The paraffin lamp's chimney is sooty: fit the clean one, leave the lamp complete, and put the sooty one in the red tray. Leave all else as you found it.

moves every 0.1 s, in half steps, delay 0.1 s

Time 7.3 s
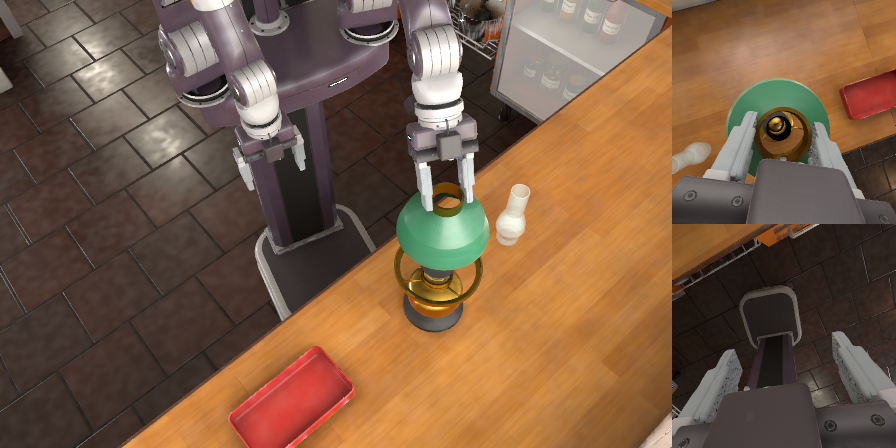C556 R451722427500600500409500459094e427610461 L525690383509587451402500481053e508617477

L499474503
L499490503
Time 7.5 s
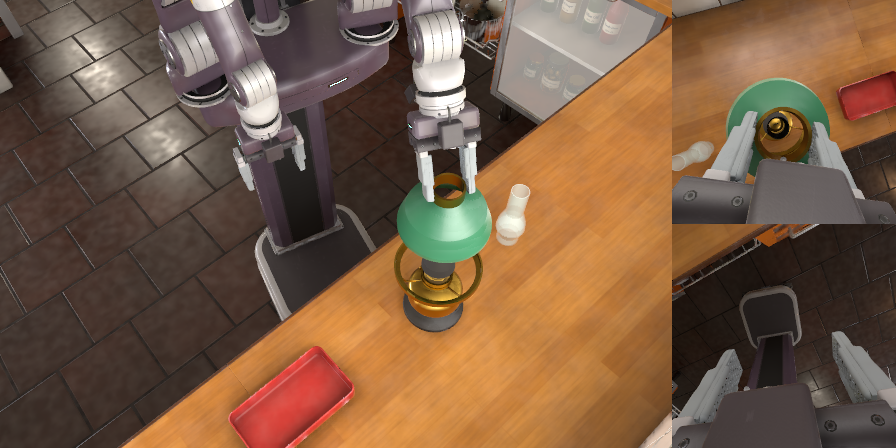C556 R451722427500600500409500459094e427610461 L525686383509587451402500481053e507617477

hold
hold
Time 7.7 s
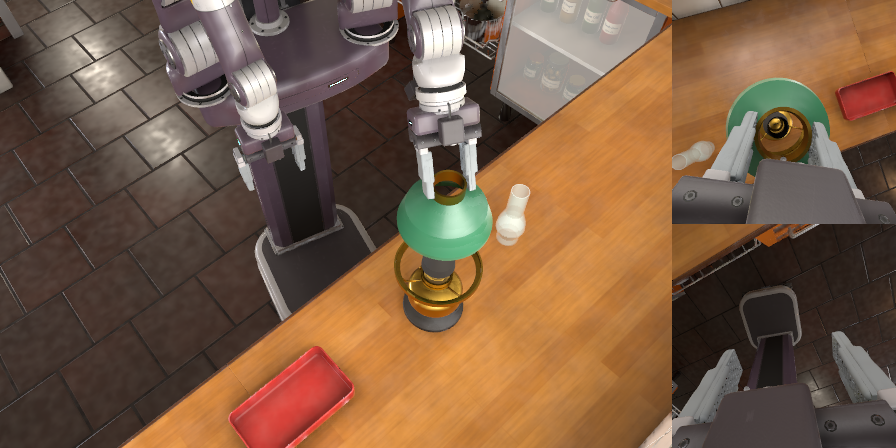C556 R451722427500600500409500459094e427610461 L525686383509587451402500481053e507617478

L521496504498496501500
L545496504498490501500
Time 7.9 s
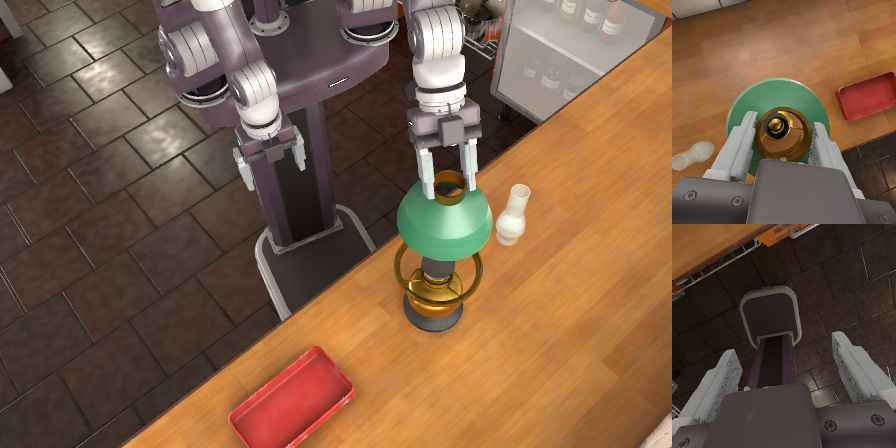C556 R451722427501600500409500459094e427610461 L527686383510587451402500480053e508617478

L572498505500486500500
L595498506499482498500
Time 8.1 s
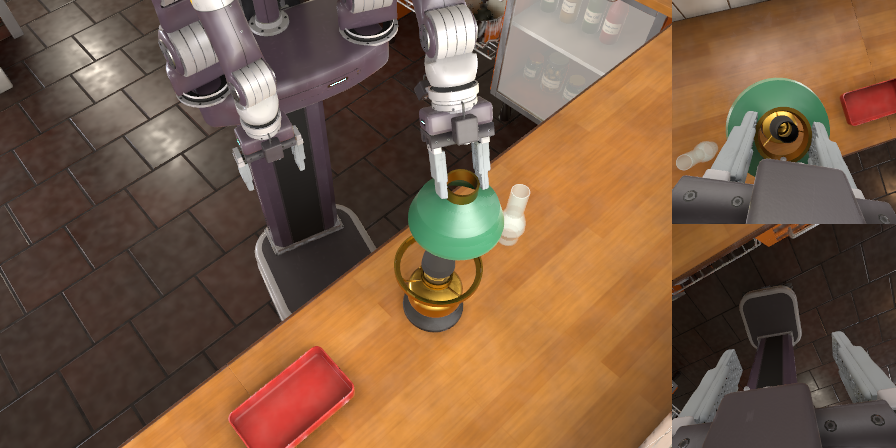C556 R451722427501600500409500459094e427610462 L532686383511587451403499476053e509617477

L605504506499480498500
L608512507499478498500
